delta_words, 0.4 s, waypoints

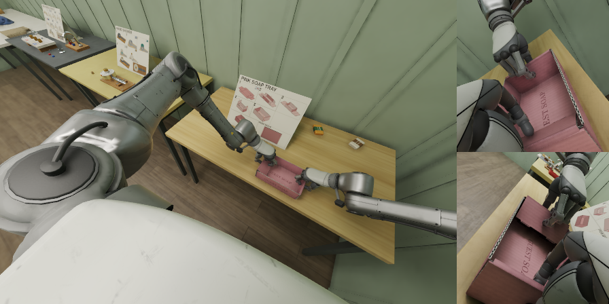R 350 691 304, -10 99 10, -74 -14 66, 3, tips 17 34 122, 20 57 122, 7 49 64, -11 46 61. L 190 676 410, 13 99 -5, -91 14 38, 16, tips 16 -27 122, 18 -72 122, 7 -47 77, -11 -44 68. Base. Camera 1524, 0 81 59, 100 0 0

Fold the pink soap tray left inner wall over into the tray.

R down 15 near 4 tipnear 1 tipleft 1 close 3t501508499i500499499m500500504r500500500 L left 1 down 1 away 2 tipaway 0 close 16t500493499i501507498m500500499r500500499 B500500500
